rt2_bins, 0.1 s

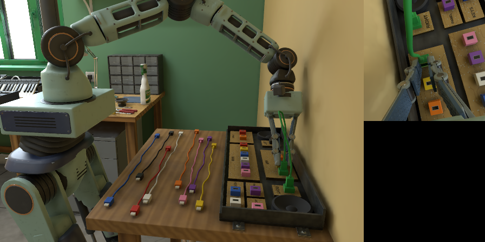R 628 7 53, 1 -52 -86, -100 -1 -1, 15. Base. Camera 491 -766 384, -17 94 -29, 98 17 -1

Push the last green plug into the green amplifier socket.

0 128 128 131 128 128 128 255 128 128 128
